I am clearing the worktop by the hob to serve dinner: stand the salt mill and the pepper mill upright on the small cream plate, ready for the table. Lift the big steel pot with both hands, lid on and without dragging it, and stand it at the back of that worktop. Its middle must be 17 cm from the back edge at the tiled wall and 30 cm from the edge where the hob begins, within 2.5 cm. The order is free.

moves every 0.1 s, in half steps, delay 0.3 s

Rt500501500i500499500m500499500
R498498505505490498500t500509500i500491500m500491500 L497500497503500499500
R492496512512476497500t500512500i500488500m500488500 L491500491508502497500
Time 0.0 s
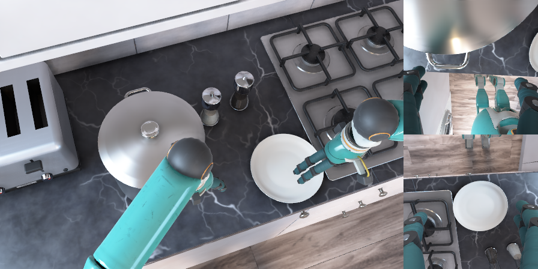C566 R580703323500600500405501468126t500425646i512574647m488574647e653657318 L502703303500600499595500532126t500575645i512426647m488426647e465658239

R486494518520460494500t500511499i500489499m500489499 L482500487512504497500
R480494524529444489500t500508499i500490499m500490499 L477500483515504496500
R478494530534432487500t500506500i500489500m500489500e477490497 L474500480518504493500
R479492532536428488500t500506500i500488500m500488500 L469500475521506492500
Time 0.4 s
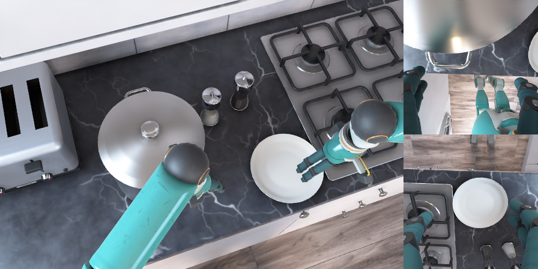C566 R579703325502600507410504457111t500435646i512563647m488563647e652657318 L501703302501600503595498531126t500575645i512426647m488426647e464659237

R480492535536428488500t500506500i500495500m500495500 L465500476526506490500
R480492535536428488500t500507500i500495500m500495500 L461500480532508488500
R480492535539426487500i500499500m500499500e517504501 L457502488534508489500
R480492535539426487500t500505501i500491500m500491500e527504499 L456502496534508487500
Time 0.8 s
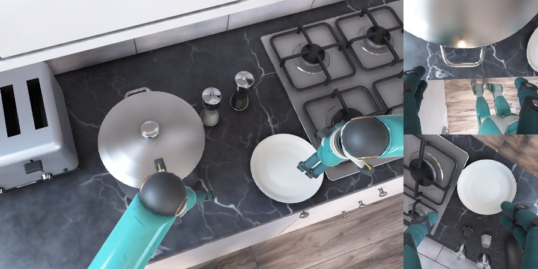C566 R575701332501595532443527422089t500444646i512550647m488550647e648656318 L495703298507598518596489527126t500575645i512426647m488426647e458664225

R479496537538428484500t500501500i500499500m500499500 L458502505536510488500
R481502538539430480500t500502500i500497500m500497500 L459502513536508488500
R478508539543434478500t500502499i500502500m500502500 L460502517536508488500
R478514539546438475500i500502500m500502500 L461504518534508487500
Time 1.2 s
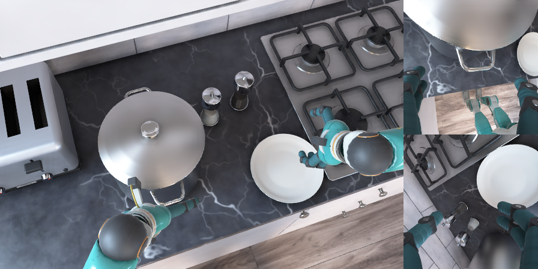C566 R570699341486583554494554416078t500450646i512545647m488545647e651657319 L486703297518589541595473516126t500575645i512426647m488426647e453673206

R478522539551442470500t500501500e515518507 L461504518534508487500
R479528541555446465500e510516507 L461502520536508488500
R478536540558452463500 L461504520536508488500
R478542540561458462500 L461504520535508489500
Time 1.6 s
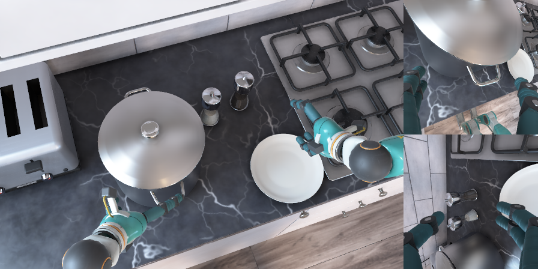C566 R565701349470566568542574447077t500452645i512546647m488546647e656661320 L478703301530573561592462501126t500575645i512426647m488426647e453679194

R476546540563462462500 L461504518535508490500
R478544540563462462500 L464504517534508489500
R478544540563462462500 L468504517528508491500
R479544543563462462500 L473504516526506492500
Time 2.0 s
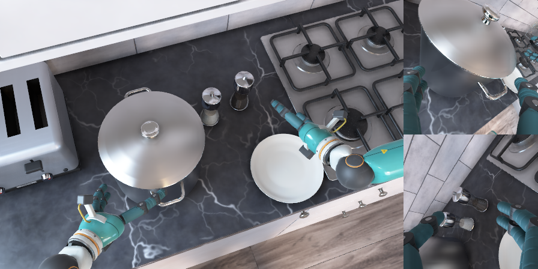C566 R559709359459544580573568500078t500452646i512547647m488547647e656666323 L470703306540551576588455484126t500575645i512426647m488426647e454683188

R481540538557464466500 L475502511522504495500e493524506
R484534530548470471500 L480502506518502495500e492536508
R486528527541474477500 L490502509513504495500e491538509
R490522522532480482500 L495506506508502497500e493534506
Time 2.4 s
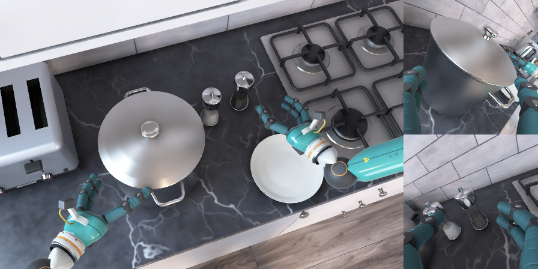C566 R554718367445520581582533547078t500452646i512547647m488547647e654674326 L463703310547531582583453470126t500575645i512426647m488426647e454685188

R494514517524486486500 L498500504507502499500
R497506507512492492500 L498500499
hold
hold
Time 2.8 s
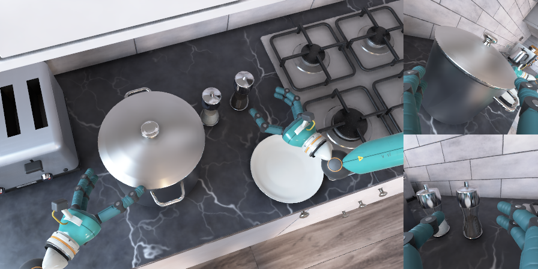C566 R551723373434508574575503566078t500452646i512547647m488547647e655680328 L460703311550522584581454464126t500575645i512426647m488426647e453692190

R500500500
hold
Rt500501500i500499500m500499500
R490500509t500502500i500498500m500498500
R472498523499500502500t500507500i500494500m500494500
R462498531t500504500i500495500m500495500
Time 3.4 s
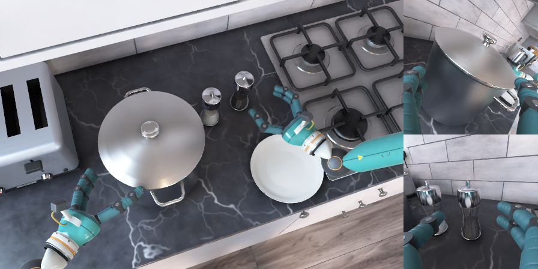C566 R551724373432507573573500568078t500452646i512547647m488547647e655681328 L460703311550521584581455463126t500575645i512426647m488426647e453693190

R460498535t500503500i500495500m500495500
R465498535t500503500
R469500530t500509499i500493499m500493499 L500500500
R475502526t500503500i500497500m500497500
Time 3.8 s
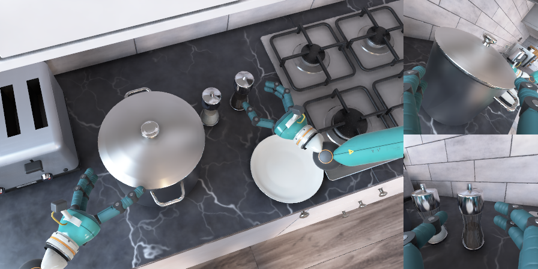C566 R545724378432507573573500568068t500457646i512542647m488542647e650682329 L460703311550521584581455463126t500575645i512426647m488426647e453693190

R479502521t500499500i500501500m500501500e475504502
R486502516e482500501
R493500506
hold
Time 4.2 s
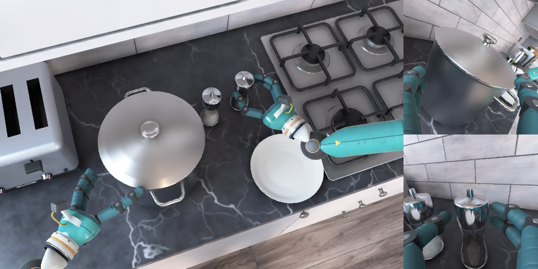C566 R539724385432507573573500568058t500462645i512537646m488537646e644684330 L460703311550522584581455463126t500575645i512426647m488426647e453693190

Rt500501500i500499500m500499500
Rt500505500i500495500m500495500
hold
Rt500505500i500495500m500495500
Rt500505500i500495500m500495500
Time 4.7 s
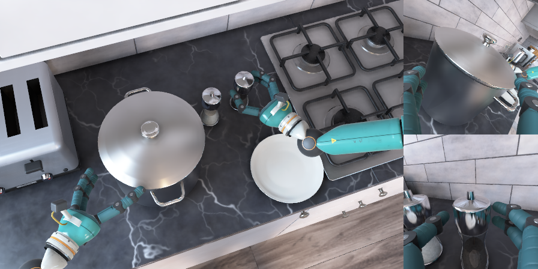C566 R537724386432507573573500568063t500460645i512540646m488540646e641684330 L460703311550521584581455463126t500575645i512426647m488426647e452693190

Rt500505500i500495500m500495500
Rt500505500i500495500m500495500
Rt500503500i500498500m500498500
R500500500t500509498i500494499m500494499
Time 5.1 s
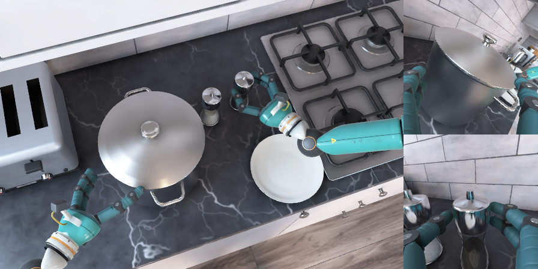C566 R537724386432507573573500568052t500465646i512534646m488534646e641684330 L460703311550521584581455463126t500575645i512426647m488426647e452693190

Rt500515496i500489498m500489498
Rt500516496i500488498m500488498
Rt500516496i500486497m500487497
hold
hold
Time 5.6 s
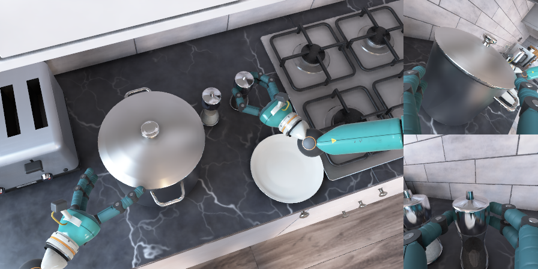C566 R537724386432507573573500568047t500468645i512533647m488532647e641684330 L460703311550521584581455463126t500575645i512426647m488426647e452693190

R500478500
R502456495500498500500
R516448470502488501500
R530460443500476500500
R542476425500468500500
R545490413502462501500
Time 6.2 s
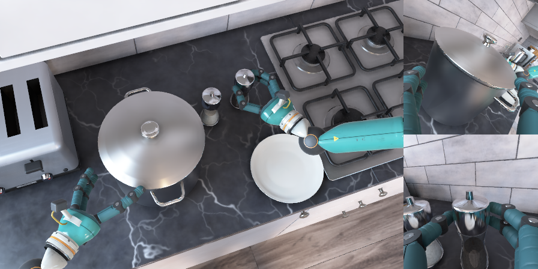C566 R538720386432507573573500568047t500468645i512532646m488532646e642681330 L460703311550521584581455463126t500575645i512426647m488426647e452693190

R547498409500460500500
R547498409500462500500
R548496407502462501500
R545498408502460501500
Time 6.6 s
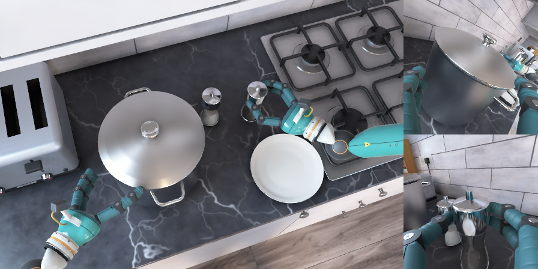C566 R545714370418507556556500583047t500468645i512532646m488532646e660678326 L460703311550521584581455463126t500575645i512426647m488426647e452693190

R540500419500464500500e572538471
R535502430500470500500e559542471 Le498500499
R524512452500478500500e542544479
R513526475500488500500e521536492
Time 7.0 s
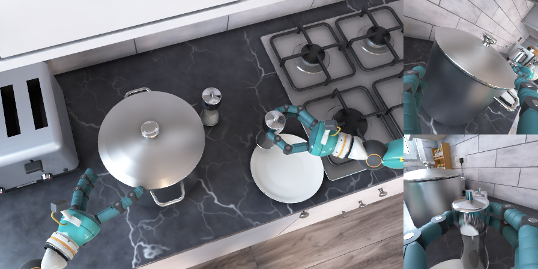C566 R555714349405506531531500595047t500468645i512532646m488532646e680684320 L460703311550521584581455463126t500575645i512426647m488426647e452693190

R505520489
R500508496
hold
hold
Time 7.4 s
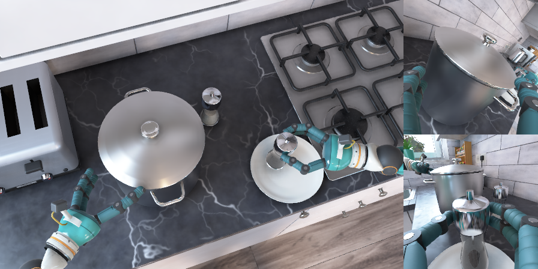C566 R561716338401507516516500599047t500468645i512532646m488532646e689692315 L460703311550521584581454463126t500575645i512426647m488426647e452693190

R497514501
R496528500501498498500
R496528500
R499520502t500512497i500490498m500491498
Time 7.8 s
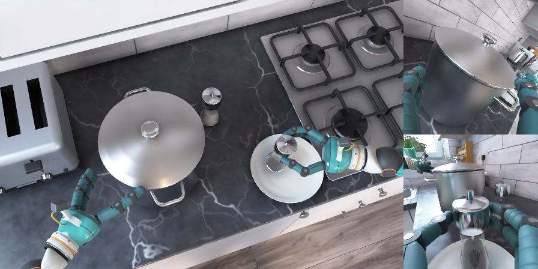C566 R561717338401506515515500599047t500468645i512532646m488532646e689693315 L460703311550521584581455463126t500575645i512426647m488426647e453693190

R500510500t500504499i500497499m500497499
Rt500499500i500501500m500501500
Rt500498500i500502500m500502500
Rt500497500i500503500m500503500
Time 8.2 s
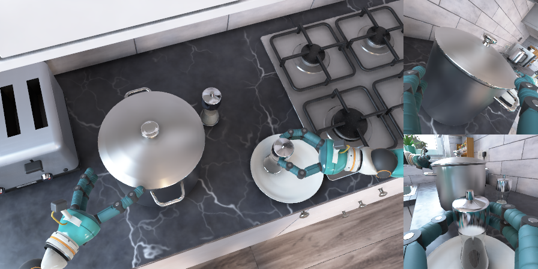C566 R560723338401507514514500599047t500468645i512532646m488532646e688696316 L460703311550521584581455463126t500575645i512426647m488426647e453693190

Rt500496500i500504500m500504500
Rt500491500i500509500m500508500
Rm500506500
Ri500504500
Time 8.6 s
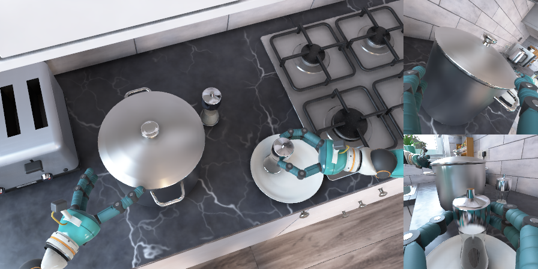C566 R560723338401507514514500599052t500466645i512535646m488535646e688696317 L460703311550522584581454463126t500575645i512426647m488426647e453693190

hold
R500500500i500499500
hold
hold
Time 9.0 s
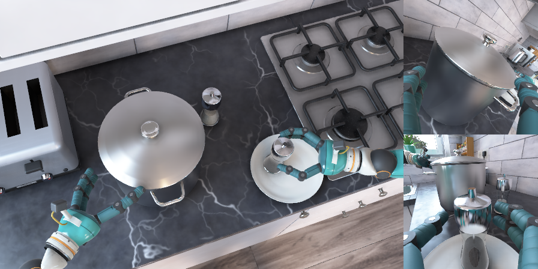C566 R560723338401507514514500599068t500457645i512543647m488541646e688696317 L460703311550521584581455463126t500575645i512426647m488426647e453693190

R523496497t500497500i500502500m500504500
R544488494t500496500i500504500m500505500
R552468491t500495500i500504500m500505500
R541450486t500497500i500503500
R508426486
R473410486e491460496
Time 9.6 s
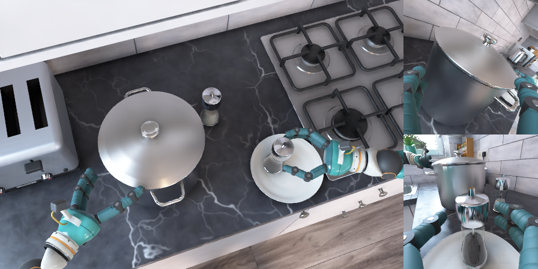C566 R565722337401507514514500599072t500455645i512544647m488544646e692695313 L460703311550521584581454463126t500575645i512426647m488426647e453693190

R457418483
R454434481
R451446482e455444517
R432452476499500502500e438438525
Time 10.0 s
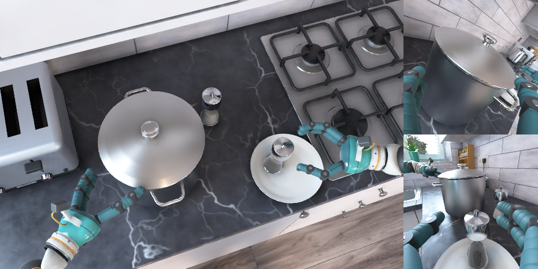C566 R567707334401507514514500599077t500452645i512547647m488547646e696687308 L460703311550521584581454463126t500575645i512426647m488426647e452693190

R411466469e411430533
R399480466500502500500e391428533
R397496465
R405504467
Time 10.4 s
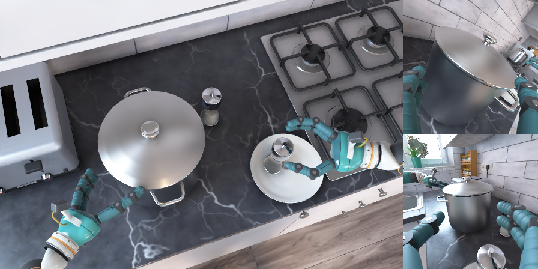C566 R555694330401507514514500599077t500452645i512547647m488547646e685674313 L460703311550522584581454463126t500575645i512426647m488426647e452693190

R415504469
R436502476
R457502483
R479500493
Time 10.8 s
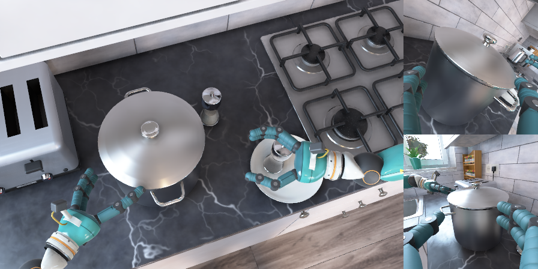C566 R533692323401507514514500599077t500452645i512547647m488547646e661662319 L460703311550521584581454463126t500575645i512426647m488426647e453693190

R495500498
hold
R500500500
R501500503
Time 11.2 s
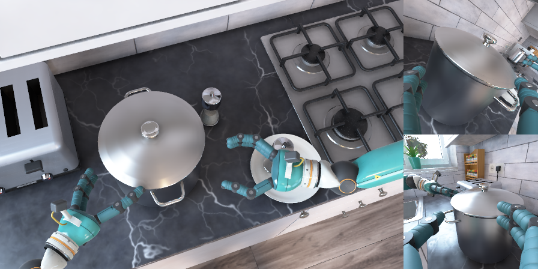C566 R523693319401507515515500599077t500452645i512547647m488547646e649659320 L460703311550521584581455463126t500575645i512426647m488426647e453693190

R507506529496508498500
R524524594488526497500
R554548669481550494500e528520506
R594574721475568491500e540532509
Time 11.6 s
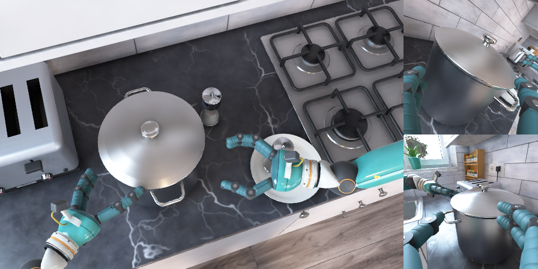C566 R523693319401507515515500599077t500452645i512547647m488547646e649659320 L460703311550521584581454463126t500575645i512426647m488426647e453693190

R627588730474574490500e542534508
R638586695477566492500
R615566635484550493500
R565536566491528496500
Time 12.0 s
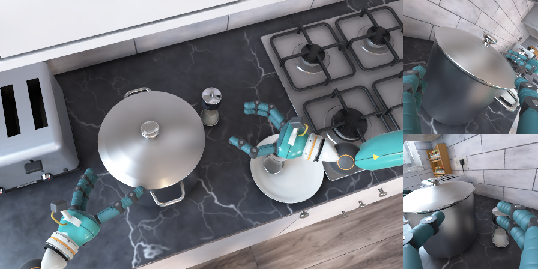C566 R535703352412515545546511588077t500452645i512547647m488547646e654663321 L460703311550522584581455463126t500575645i512426647m488426647e452693190

R520510520
hold
hold
hold
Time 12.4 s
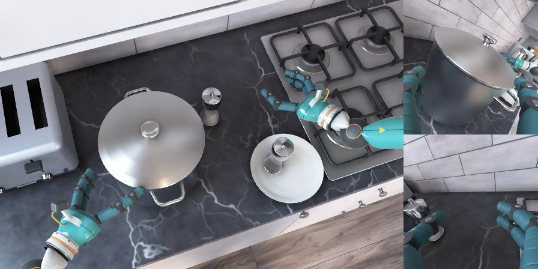C566 R559717383434525570575518564077t500452645i512547647m488547646e661667322 L460703311550522584581455463126t500575645i512426647m488426647e452693190

hold
hold
hold
R499500497
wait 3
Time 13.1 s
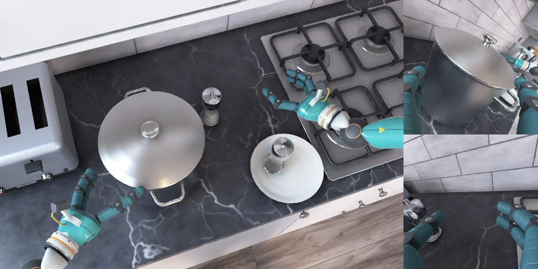C566 R559717383435526571576518563077t500452645i512547647m488547646e660667322 L460703311550521584581455463126t500575645i512426647m488426647e452693190

R492502499502494501500
R483504494504486500500
R475506491508478501500
R469508486511472505500
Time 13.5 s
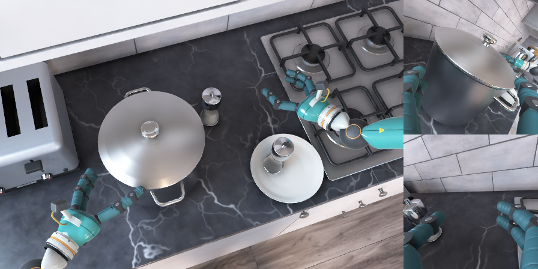C566 R559717383434526571575518564077t500452645i512547647m488547646e660667322 L460703311550521584581455463126t500575645i512426647m488426647e452693190

R465510485511468505500
R463510486512466503500
R461510485514466504500
R462510483513468506500
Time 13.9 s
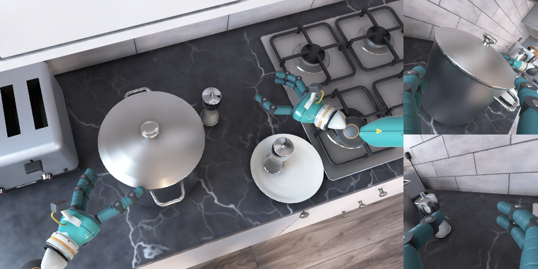C566 R552719380422520559562514577077t500452645i512547647m488547646e662673324 L460703311550521584581455463126t500575645i512426647m488426647e452693190

R467510485511470505500
R467508485509472504500
R470508489510474502500
R473508492510476502500
